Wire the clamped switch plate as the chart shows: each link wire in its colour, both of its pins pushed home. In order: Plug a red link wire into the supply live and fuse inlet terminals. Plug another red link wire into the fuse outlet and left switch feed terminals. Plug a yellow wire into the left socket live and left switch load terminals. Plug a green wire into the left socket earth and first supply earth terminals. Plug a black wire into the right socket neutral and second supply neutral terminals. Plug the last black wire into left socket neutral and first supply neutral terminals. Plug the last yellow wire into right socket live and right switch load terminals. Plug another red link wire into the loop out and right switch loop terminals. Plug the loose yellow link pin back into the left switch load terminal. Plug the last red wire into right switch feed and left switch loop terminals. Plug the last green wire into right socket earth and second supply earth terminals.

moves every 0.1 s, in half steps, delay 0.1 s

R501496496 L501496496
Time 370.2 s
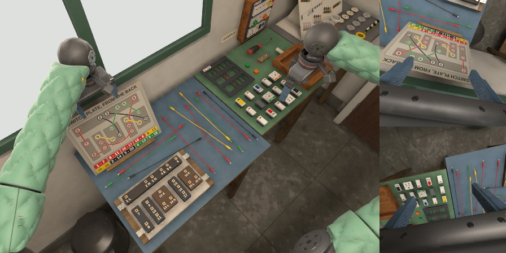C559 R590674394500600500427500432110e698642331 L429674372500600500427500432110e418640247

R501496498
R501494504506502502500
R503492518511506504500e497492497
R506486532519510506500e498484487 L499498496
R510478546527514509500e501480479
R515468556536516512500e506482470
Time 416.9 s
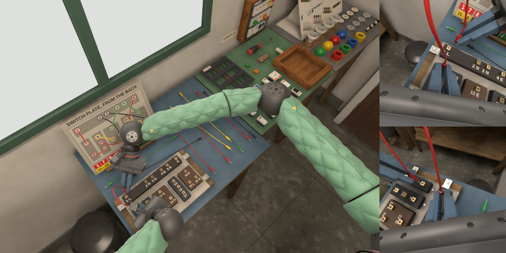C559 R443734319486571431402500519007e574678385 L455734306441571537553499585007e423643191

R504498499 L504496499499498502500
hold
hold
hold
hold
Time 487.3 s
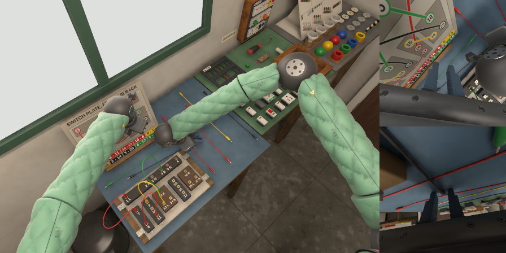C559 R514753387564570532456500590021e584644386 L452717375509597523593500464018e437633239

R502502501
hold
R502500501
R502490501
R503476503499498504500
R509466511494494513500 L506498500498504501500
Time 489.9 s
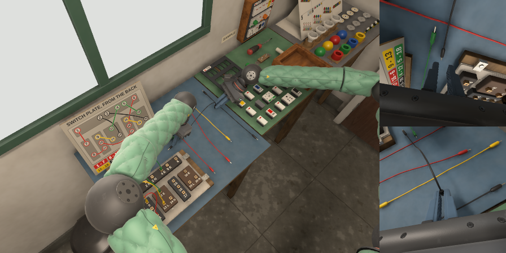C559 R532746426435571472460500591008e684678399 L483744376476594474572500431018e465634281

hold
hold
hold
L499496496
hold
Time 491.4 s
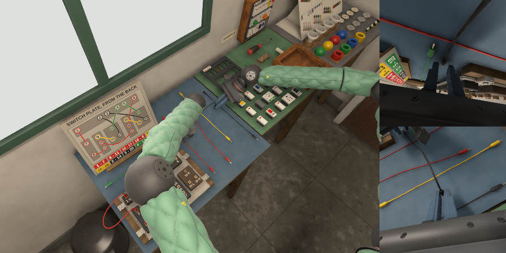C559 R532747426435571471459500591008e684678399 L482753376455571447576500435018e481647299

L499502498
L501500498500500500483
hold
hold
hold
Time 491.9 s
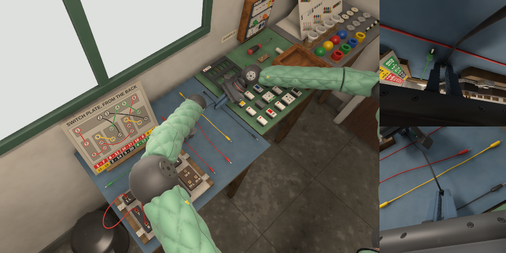C559 R532747426435571471459500591008e684678399 L482753376454570446576500435008e481648299

L501498498
L501488498
R500494494 L499472496502500499500
R494484477500502500500 L490446491511502493500
R490474457500504500500 L477424485519504485500
R483466434500506500500 L463406476529506475500
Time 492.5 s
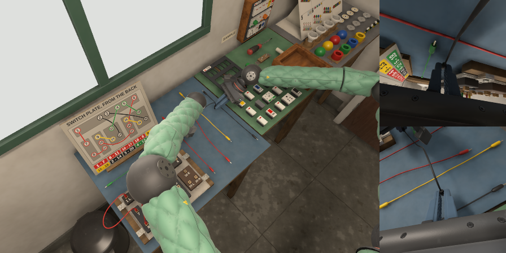C559 R531745424435571472460500592008e685677399 L481747376455574450575501434008e476640293

R479468418500506500500e493482502 L457398470533510466500e413440400
R475468404500508500500 L454394467537514461500
R475470396500510500500 L452392466540516458500e401462367
R473472389500510500500 L453398463541518454500e403478359
R473472389500510500500 L456406459537520453500e409502361
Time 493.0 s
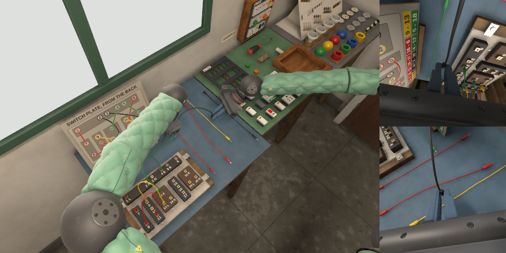C559 R526738402433571477467500595008e685669399 L470721369479596481567500426008e451624258

R471474382500512500500 L458416454536526452500e408534363
R470474378500512500500 L461430448534530450500e412562371
R468478373500512500500 L468454442531536447500e421584382
R468480373498512499500 L477480439527540447500
R472486380498512499500 L495520436522544448500
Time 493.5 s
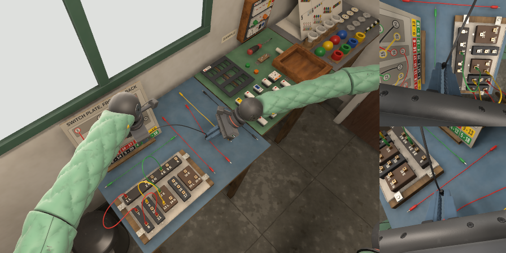C559 R518732371431571484477499597008e674659400 L460704356521597511545500411008e430637222

R474490387500510500500 L510558432518546449500
R475498403500510500500 L522592436510546453500
R477502411500508500500e427520513 L528608444507546456500e478628495
R483510426498508499500e434522511 L527608460503540461500e491608516
R489514440499506502500e445524508 L523596473501532469500e500590534
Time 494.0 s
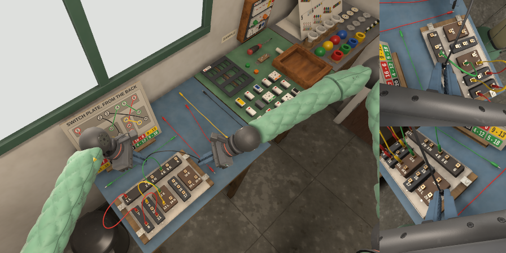C559 R511732345430571490486500599008e658662403 L464723341562578504507500400008e421666212

R495510463e465522506 L514564488499520483500
L508526494
R503498497 L503500497500502500500
L503496497
hold
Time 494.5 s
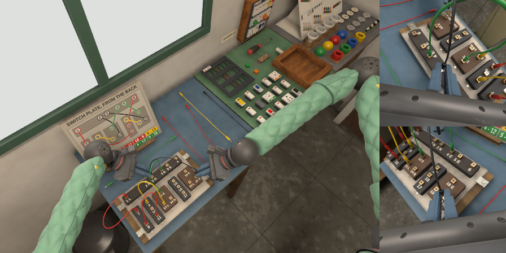C559 R510734339429570491488500599008e655664404 L466734338571571496495500400008e421673215

hold
L499498502
R500498500
L502498501
hold
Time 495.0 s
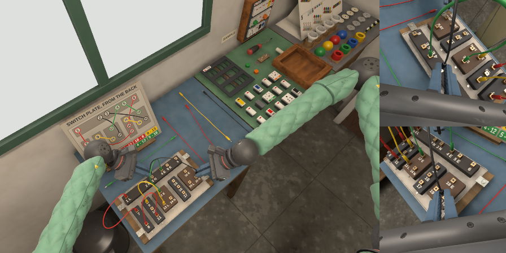C559 R509734339430570491488500599008e655664404 L466734339571571496495500400008e421673215

hold
hold
R503504497 L501504498
R503508497 L501512496
R501512496 L501516496
R501510498 L501512496
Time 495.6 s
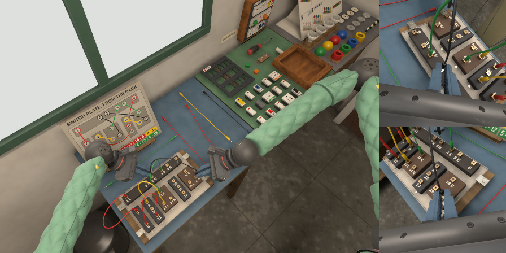C559 R510736339430570491488500599008e655666404 L466736339571571496495500400008e421674215

R501510498 L501510498
R502508499 L501508498
R501510498 L502508499
R501508498 L502508499
R501506498
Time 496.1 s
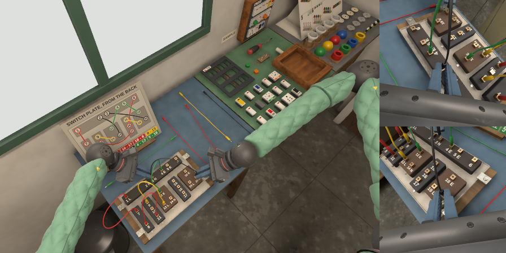C559 R510738339429570491488500599008e654668404 L466739339571571496495500400008e421676216

R501504498501500498500 L501502498
hold
hold
R501504498 L501502498
L502504499
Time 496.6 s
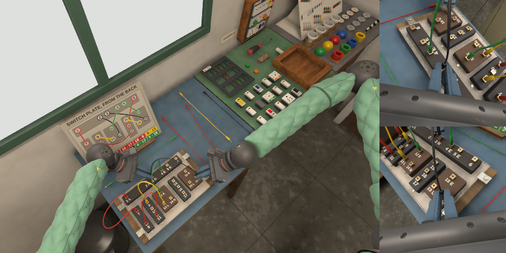C559 R510739339430570492488500599008e654668405 L466739339571570496495500400008e421676216

R501506498
hold
hold
R501506498 L501506498
R501510498e487500500 L501510498
R501514498e485504500 L501514498
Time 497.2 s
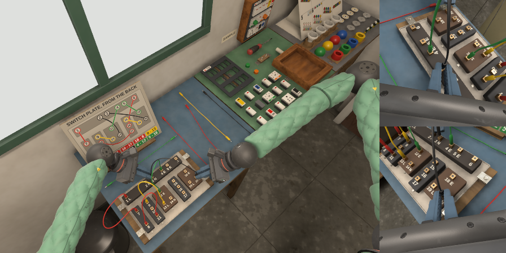C559 R510739339429570492488499599008e654669405 L466740339571570496495500400008e421677216

R499518498e485504502 L502516499
R499520498 L502516499
R499520498 L502514499
R499518498 L502516499
hold
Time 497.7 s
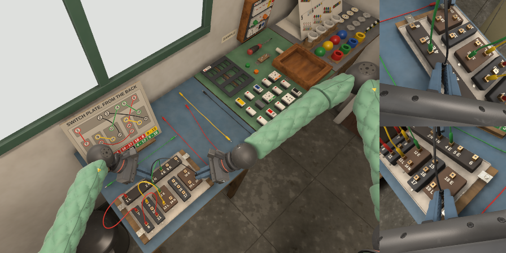C559 R510741339429569492488499599008e654670405 L466741339571570496495500400007e422678216

L502518499
R501516498
L501516498
R502512499 L499512498
R502506499 L501506498
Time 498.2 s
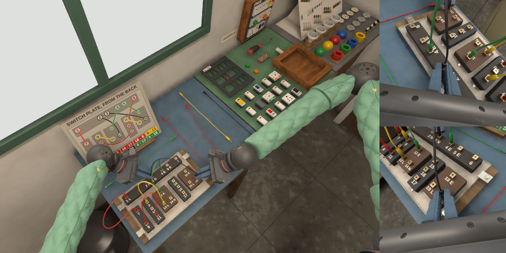C559 R510741339428569492488499599008e654670405 L466741339572569496494500400007e422679217

R501500498 L501500498
hold
R501498496
hold
hold
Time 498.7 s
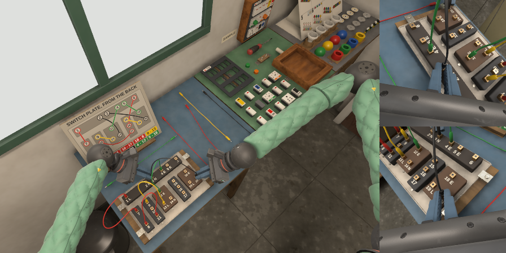C559 R510741339430571492488500599008e654669405 L466741339571570496494500400007e421678216

L503496497500500500500
hold
hold
hold
hold
hold
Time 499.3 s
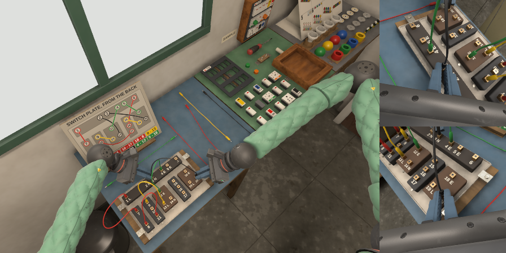C559 R510741339430571492488500599008e654669405 L466741339571570496495500400007e421678216

hold
hold
R502498499500500500510 L503496497500500500510
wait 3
R502496499 L498496499
R509488499 L489488501
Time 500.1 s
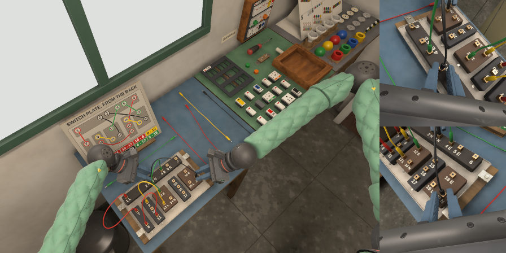C559 R510740339430571492488500599018e654669405 L466741338571570496495500400017e421677216

R519474500 L479476500
R533458502 L468458501
R545442503e552466493 L458444500
R555430504e564456488 L449428501
R559428506499500498500e564454482 L444424506501502504500
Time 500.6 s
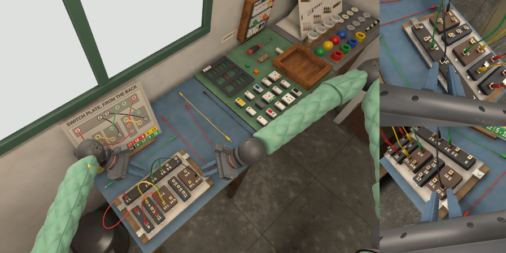C559 R519729340430571492488500599018e666662403 L457730339571570496495500400017e421673215

R558446516500500485500e553450483 L445428523502504515500e509460545
R554468527504500474500e531450487 L451438544502506528500
R555488538505502462500e512446489 L469448562504510541500
R555506544505504456500e494454492 L492466567506516550500
R556516551505506449500e478460495 L517480574508520555500
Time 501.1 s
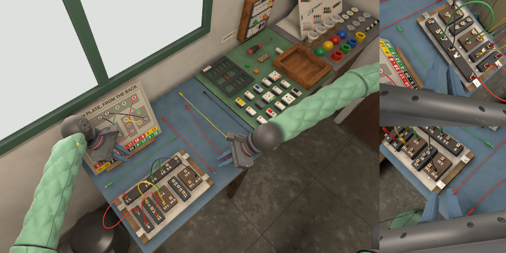C559 R533723348448585495489500599018e676649398 L447716350550586494487500401017e425659227

R557522553504508447500e467462498 L534490580510522557500
R558528556504514445500e458470502 L551504585513528559500
R556532557504518447500e455478505 L563512588517534555500
R555534559501522448500e458484506 L575522590518540550500
R555532559500526454500e465496506 L579528589519542541500
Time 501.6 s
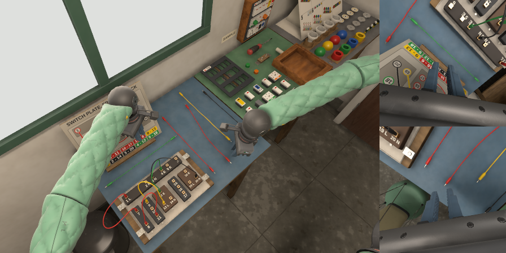C559 R548730363491600500502501600018e670642398 L460718373503600499461500408017e437645249

R556530557498532460500e475502505 L586532589519548533500
R558530557497538463500e486506504 L593534591521552527500
R558528557495540469500e497512503 L596540588519556520500
R554526554494542473500e505524506 L597542586514558515500
R551522551494544479500e525546508 L594540583512558510500
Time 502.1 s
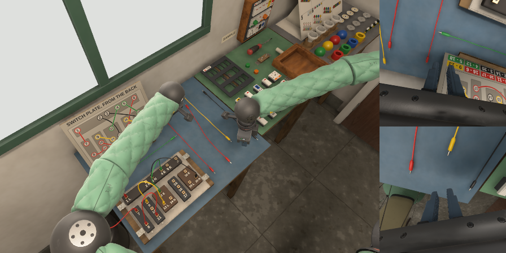C559 R562738378520598492535501594018e670644398 L483727397484597518424500435017e450646269

R550522547493544483500e527554506 L589540578511558505500
R549518544494544486500 L585538572508554502500
R541512538495540490500 L575534563504548501500
R533510529496534493500 L562528550502540499500
R525506522495526494500 L547520537502530499500
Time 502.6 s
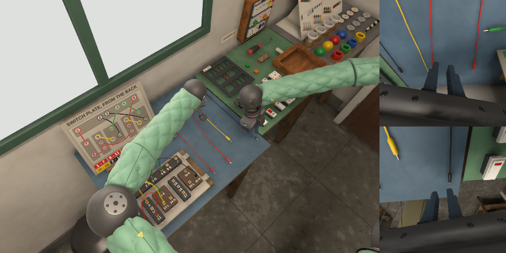C559 R574743389525594478566500575018e681653398 L503737415492596528403500475017e460657284

R512500510 L524508518
R504498501501504498500 L508502502502504501500
hold
hold
hold
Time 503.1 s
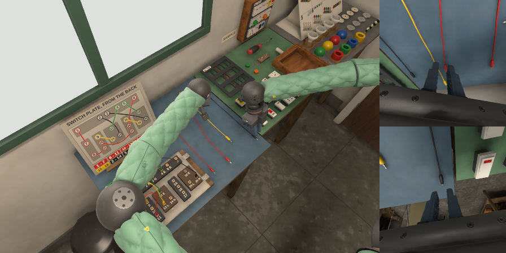C559 R575744391525594475570500571018e682653398 L506739417494595529402500481017e462659286

hold
R501496498 L501496496
hold
R499494496
hold
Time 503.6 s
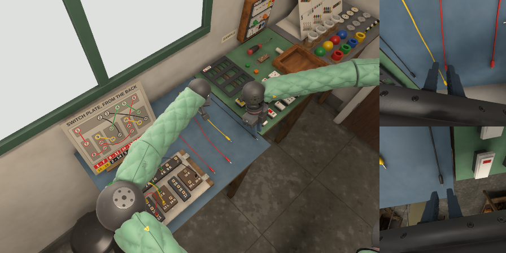C559 R575744391525594475570500571018e682653398 L506739417494595529402500481017e462659286

L501496496
hold
R501504498492502493500
R501514496479504479500
R501526496468506469500e418516523
R501532498464508466500e411524523
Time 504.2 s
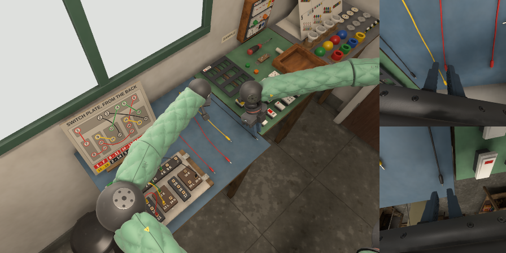C559 R575746391533588466572500570018e674655400 L507739417494595529402500481017e462659286

R501530498469506472500e421530520
R501524496477504478500e437526514
R503518497487502488500
R503510497495502494500
R501504496
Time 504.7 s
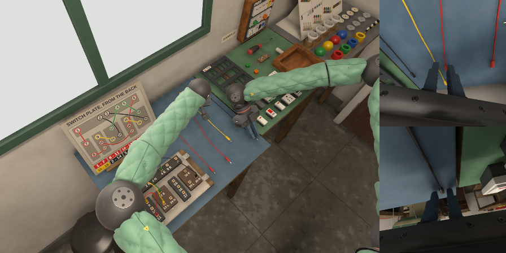C559 R576753391547571447575500567018e664659402 L507739417494595529402500481017e462658286

R499500498500500500483
L499498498
hold
hold
hold
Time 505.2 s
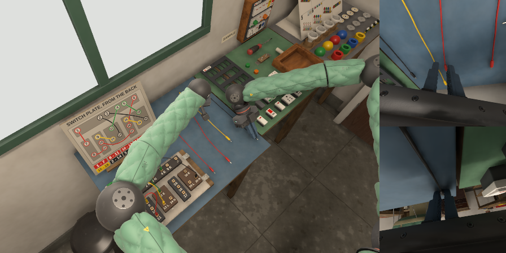C559 R576753391547570447575500566008e663659403 L506739417494595529402500481017e462659286

R499492496
R499480496
R492468493506498506500 L504496499
R483464486515496513500 L509496505
R472466477526494523500 L515498511
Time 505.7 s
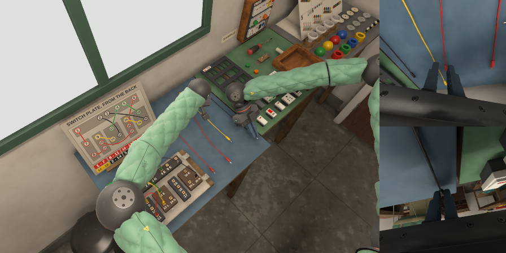C559 R574749390545575451574500567008e665656402 L507739418494595529402500481017e463659287

R463472472532494531500 L519502514502500501500
R453478469538492539500e512478493 L521502519
R446482465543490543500 L525504522504500501500
R443486462546490548500 L528504525
R441490461545490550500 L528504525504500499500
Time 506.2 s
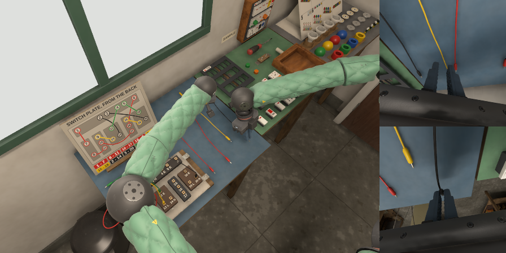C559 R562744382518597484568499573008e672650400 L513741424494595531402500481017e468660292

R436492462546488554500e516498496 L534504527
R436494462546488554500e504506499 L531504528504500501500
R438496462544488553500e503516503 L530504526
R440500463542488555500e500530506 L530504526504500501500
R443502466538488553500e500542508 L526504523
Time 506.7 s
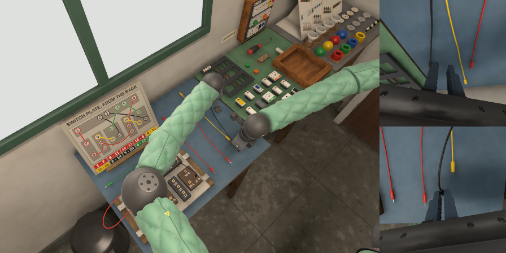C559 R546743373472593522561499580008e674651399 L521742431493594533402500481017e476663298

R449504470533490548500e495554511 L523502522
R458510474529492540500e490558514 L520500517502500501500
R467516479523494534500e488558511 L517500512
R479512485516496524500 L508498507
R490508491
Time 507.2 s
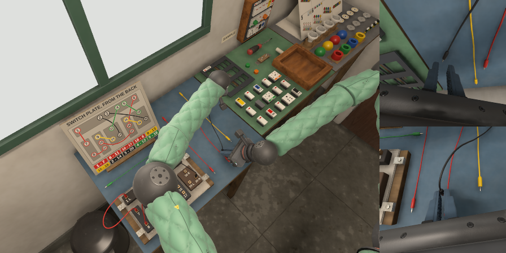C559 R536746368442572538555500584008e672663402 L526744436493594534402500481017e481665302

hold
hold
L501496496502500501500
hold
L501496498
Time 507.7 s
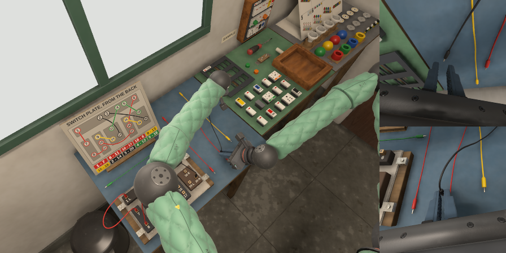C559 R536746367441571539555500584008e672664402 L526744436493594535402500481017e481665302

hold
hold
hold
hold
L496508499520506502500
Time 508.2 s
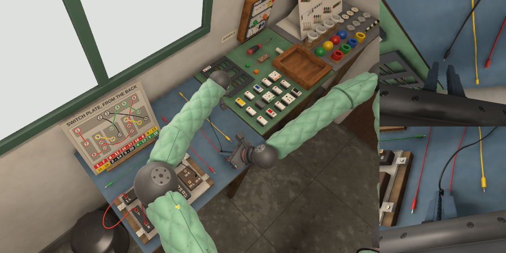C559 R536746367441571539555500584008e672664402 L526744436493594535402500481017e481665302

L494520500538512505500
L488528498548514506500
L492528500546514506500
L494528498539512503500
L501524498527508502500
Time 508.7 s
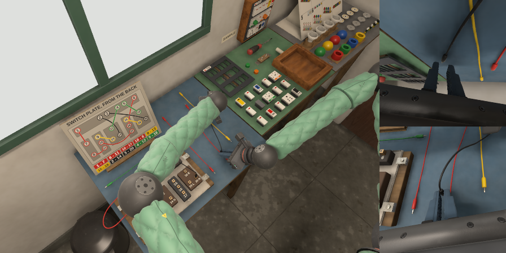C559 R536746367441571539555500584008e672664402 L524751437494575566400500492017e470668295

L501516496515504500500
L499508496
hold
L501500496500500500483
hold
